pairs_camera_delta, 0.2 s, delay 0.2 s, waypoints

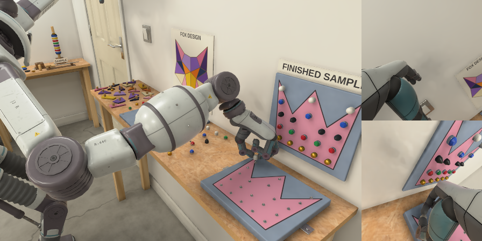R 230 117 788, 2 89 45, 93 15 -35, 0, tips 24 44 133, 27 73 136, 8 56 79. L -284 -560 1114, 33 74 59, -83 53 -20, 119, tips 22 14 152, 30 -130 154, 6 -130 154. Base. Camera 1346, -3 -89 -46

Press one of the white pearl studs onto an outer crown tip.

R: position x=+0 y=+0 z=+0 rotation rx=-0.2 ry=-0.2 rz=-0.3 grip=+1 thumb thumb_x=+1 thumb_y=+4 thumb_z=-2 index index_x=+1 index_y=-5 index_z=-3 middle middle_x=+0 middle_y=+0 middle_z=-1 | L: position x=+0 y=+0 z=+1 rotation rx=-0.2 ry=-0.2 rz=+0.3 | base forward=+0 left=+0 turn_left=+0.0
